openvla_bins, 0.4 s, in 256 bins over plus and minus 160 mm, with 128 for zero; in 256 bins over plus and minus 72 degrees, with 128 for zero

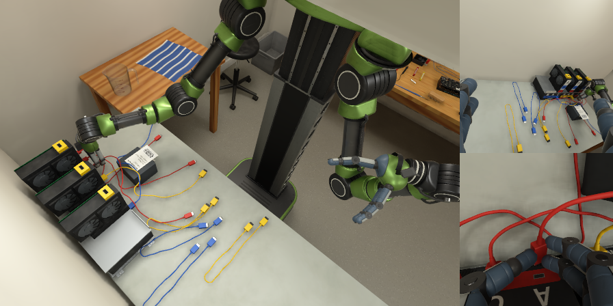R -558 36 1156, -6 69 72, 77 50 -40, 6, tips 0 -8 140, 12 18 148, -12 13 146. L 285 89 675, -93 37 3, -36 -92 17, 126, tips 0 75 145, 12 -74 147, -12 -74 147. Base. Camera 1934, 7 -55 -83

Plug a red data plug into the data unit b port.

168 116 116 87 139 162 0 128 128 128 128 128 128 128 128 128 128 128 128 128 128 128 255 128 128 128 128 128 128 128 128 128 128 128 128
